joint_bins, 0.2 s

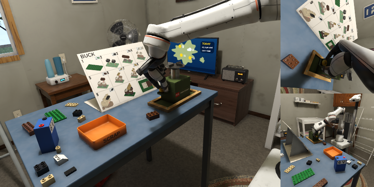R joints -27 5 99 -69 77 22, 602 90 98, -8 -47 -88, 98 -18 0, 16, tips 22 40 176, 22 94 178, 9 62 102, -14 56 91, -31 56 82. Torso joints 251. Base. Camera 57 679 398, 71 -60 -37, -67 -74 -9

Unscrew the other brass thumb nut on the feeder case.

129 159 88 107 194 136 31 128 128 128 128 128 128 128 128 130 128 127 129 129 128 129 128 128 128 128
